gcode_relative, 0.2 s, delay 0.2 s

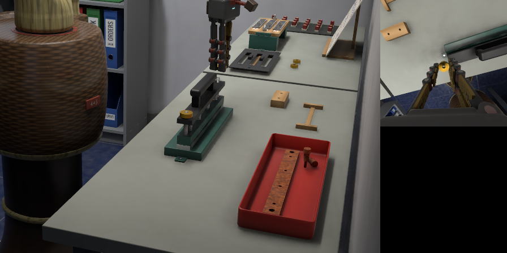R 505 179 144, 1 1 -100, -4 -100 -1, 27. Base. Camera 1203 -1258 574, -45 82 -36, 87 49 5

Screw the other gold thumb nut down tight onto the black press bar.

G91 G1 X0.3 Y-3.7 Z-2.1 A0.0 B0.1 C0.4 S17.9
